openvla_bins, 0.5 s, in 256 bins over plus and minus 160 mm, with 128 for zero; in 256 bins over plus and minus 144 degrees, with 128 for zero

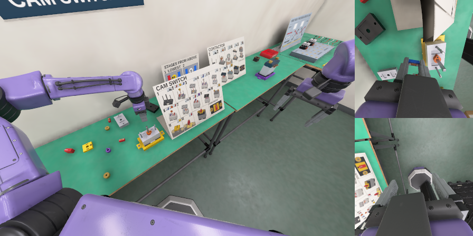R 426 -14 438, 0 63 77, 65 59 -48, 94. L -173 -7 614, 0 63 78, 28 75 -60, 29. Base. Camera 587, 0 -63 -77

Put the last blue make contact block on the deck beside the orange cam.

128 128 128 128 128 128 255 133 171 101 128 119 117 2 128 128 128
